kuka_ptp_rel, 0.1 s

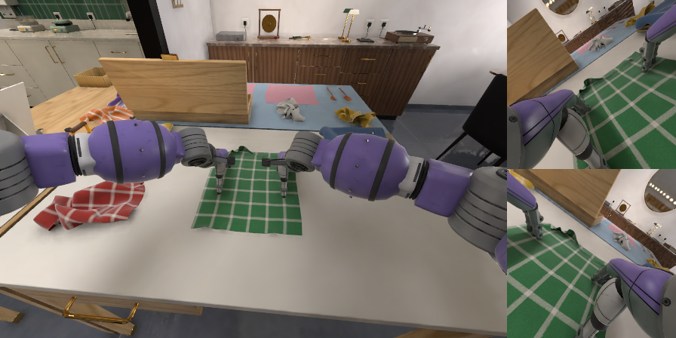R joints 104 27 -90 84 42 -61 67, 637 -53 813, 2 3 -100, 100 6 2, 96, tips 15 -12 123, 21 102 126, 3 106 125, -12 107 122. L joints 113 38 -103 88 49 -50 67, 637 135 814, 2 -4 -100, -100 5 -2, 96, tips 15 12 123, 21 -105 124, 4 -106 125, -12 -107 121. Torso joints 374. Base. Head 4 42. Camera 186 6 1260, 74 5 -67, 7 -100 0

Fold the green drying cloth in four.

R: SET_thumb({thumb_x 0.8, thumb_y 1.3, thumb_z 0.4})
R: SET_middle({middle_x 0.2, middle_y -1.6, middle_z -0.3})
R: SET_ring({ring_x 0.0, ring_y -1.0, ring_z 0.0})
L: SET_thumb({thumb_x -0.2, thumb_y -1.1, thumb_z 1.0})
L: SET_index({index_x 0.0, index_y 1.4, index_z 0.5})
L: SET_ring({ring_x 0.0, ring_y 1.8, ring_z 0.1})
